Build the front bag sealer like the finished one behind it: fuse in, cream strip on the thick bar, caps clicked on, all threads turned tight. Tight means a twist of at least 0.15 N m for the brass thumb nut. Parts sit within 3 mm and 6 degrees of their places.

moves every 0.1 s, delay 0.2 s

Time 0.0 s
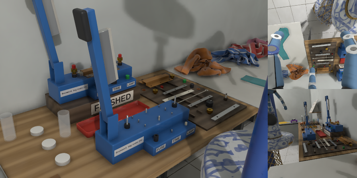C525 R631545453501600500400501492142t500418647i571541647m429541647e594482380

hold
B503496500
B510485500
B519472500
B524465500
B524466500
B519473500
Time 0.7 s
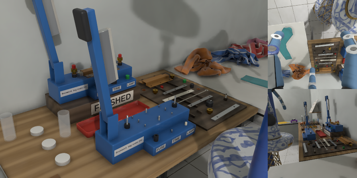C525 R639545459501600500400501492142t500418647i571541647m429541647e600482385

B510485500
hold
hold
hold
hold
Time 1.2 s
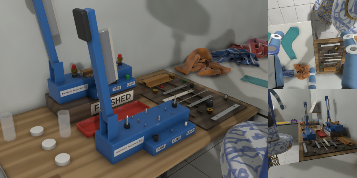C525 R648545466501600500400501492142t500418647i571541647m429541647e611482394

hold
hold
hold
R496504503500501500500t500504500i497498500m503498500
R491509506500502500500t500509500i492495500m508495500
R487514509500503500500t500512500i490494500m510494500
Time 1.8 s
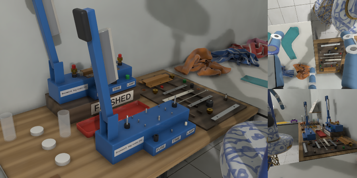C525 R647545467501600500400501492142t500418647i571541647m429541647e611482394

R484518511500505500500t500510500i491495500m509495500
R481522513500507500500t500507500i491495500m509495500
R479524515500508500500t500505500i491495500m509495500
R478525515500509500500t500505500i491495500m509495500
R478525515500509501500t500506500i491495500m509495500
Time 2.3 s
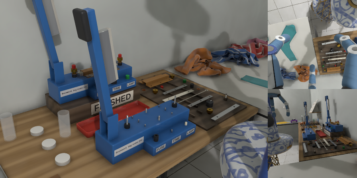C525 R639555473501600500400501502115t500434647i556532647m444532647e611482396

R478526516501510501500t500507500i491495500m509495500
R478526516501511500500t500508500i491495500m509495500
R478525515500511500500t500508500i490494500m510494500
R478525515500512501500t500508500i490494500m510494500
R478525515501512501500t500508500i490494500m510494500
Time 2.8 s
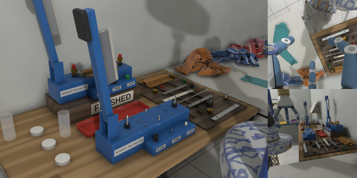C525 R626569481501600499402501521087t500444647i543525647m457525647e613482404

R478525515501511500500t500508500i489494500m511494500
R478525515500511500500t500511500i489494500m511494500
R478526516500511500500t500512499i488493499m512493499
R478526516501511500500t500513499i488493499m512493499
R478525515501510501500t500513500i489494500m511494500
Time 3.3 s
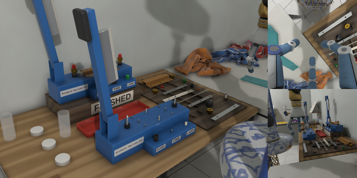C525 R613584490501600499409501542053t500458647i527516647m473516647e614483417

R479525515501510501500t500512500i496497500m504497500
R479525515500509500500t500512500i496498500m504498500
R479524515500507500500t500507500i498499499m502499499
R481523514501506500500t500508496i486492493m514492493
R485520511501505500500t500502500i499499500m501499500
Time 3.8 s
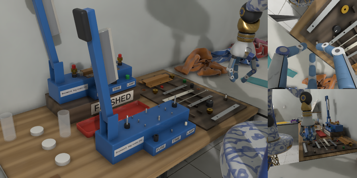C525 R601598498500600499419501558023t500478647i516509647m484509647e612487432

R489517507t500502499i498499499m502499499
R494514504501501501500t500512495i488493492m512493492
R499511501t500500501i503502502m497502502
R500506500500500500500t500499501i500500501m500500501
Rt500506498i491496495m509496495
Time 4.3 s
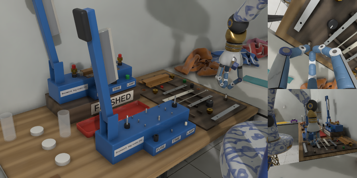C525 R595608503500600500423500563001t500488643i506503642m494503642e609492443

Rt500499501i505503502m495503502
Rt500497502
R499500501
R495500510500501500500
R489500521500503500500t500499501
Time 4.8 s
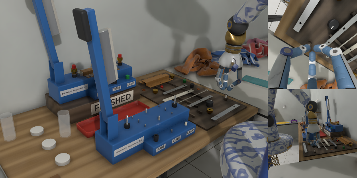C525 R594609503500600500423500563012t500485646i512507645m488507645e609493444

R484500529500505500500
R482500533500506500500
R484501529501504500500
R489502521501503501500
R494501510
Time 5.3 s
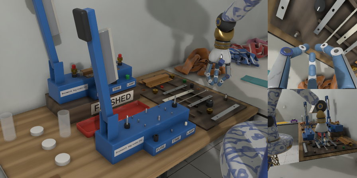C525 R587609516500600499427501569016t500483647i514508646m486508646e606499452

R499500503
hold
hold
R508499490
R516498480
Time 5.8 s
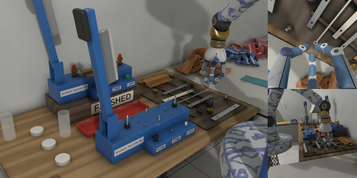C525 R584610520499600500429500570017t500483647i514508646m486508646e604502456

R522498473
R525499471500500499500
R522500474
R515500481
R507500491
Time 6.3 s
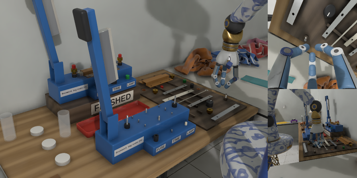C525 R595609508500600501429499570017t500483647i514508646m486508646e609496448

hold
hold
R500500500
R500502500
R500509500
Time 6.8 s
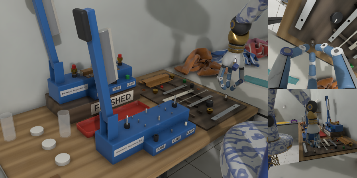C525 R598609505500600500429500570017t500483647i514508646m486508646e610494444

R499516499
R499517499
R500514500
R500508500
hold
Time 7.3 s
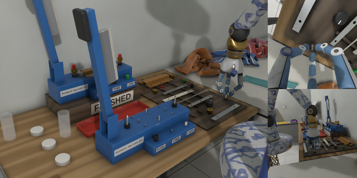C525 R598616504500600500429500570017t500483647i514508646m486508646e610496448

hold
hold
Rt500505500i496498501m504498501
hold
Rt500506500i496498500m504498500
Rt500506499i494497499m506497499
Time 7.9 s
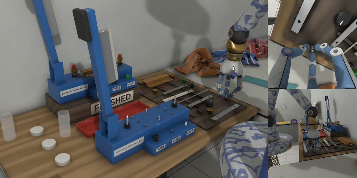C525 R598617504500600500429500570013t500486647i513507647m487507647e610497449

Rt500505500i495497500
Rt500505500i495497500m505497500
Rt500504497i494496496m506496496
Rt500509494i487493490m513493491
Rt500513491i482490486m518490486
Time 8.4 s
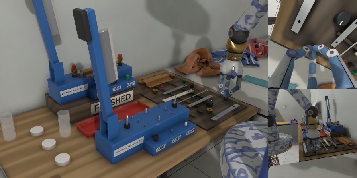C525 R598617504500600500429500570003t500492648i509505648m491505648e610496449

Ri483491488m517491488
R500496500m516491489
R500488500t500512493
R500480500
R499473499
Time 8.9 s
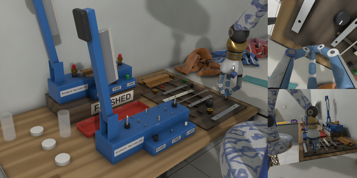C525 R598616504500600500429500570001t500492646i508504646m493504646e610496449

R492469492
R480469480
R469476469
R462488461
R459496458
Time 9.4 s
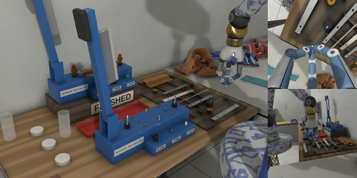C525 R592601498500600501429500570001t500492646i508504646m493504646e609490437

R458498458
R458498458
R459499458
R458499458
R458498458
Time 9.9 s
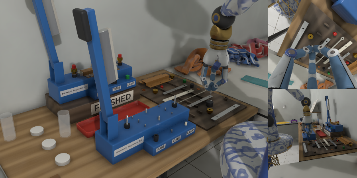C525 R569598475501600501429500570001t500492646i508504646m493504646e604485422

R458498458
R458498458i483490488m516493489
R457499458
R457499458
R458498458
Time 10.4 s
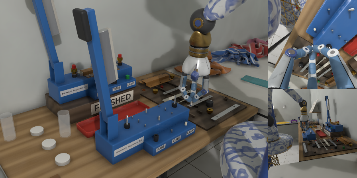C525 R547597451501600501429500570001t500493646i508504646m493504646e600484416

R458498458
R460501460
R463505463
R473510474m515490490
R486516487
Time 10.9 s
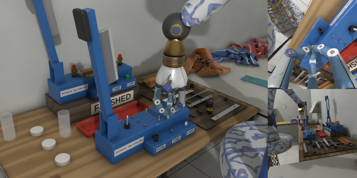C525 R525597427500600501429500570000t500493645i508503646m493505645e590486417

R496515497499499501500
R500507499i482493488
hold
hold
R500500501
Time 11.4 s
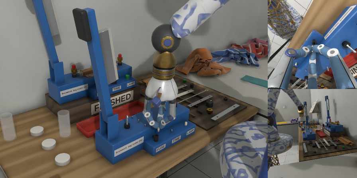C525 R519603421500600500428500570000t500493645i508503646m493505646e582489419

hold
hold
R499503500
R498506501
R497506501
R497505501
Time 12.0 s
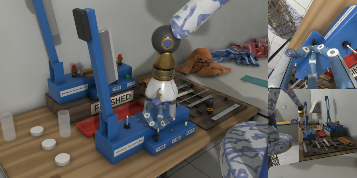C525 R519604422500600500428500570000t500493645i507504646m493505646e582490420

R499503500
R500501500
hold
Ri482493489m515489490
hold
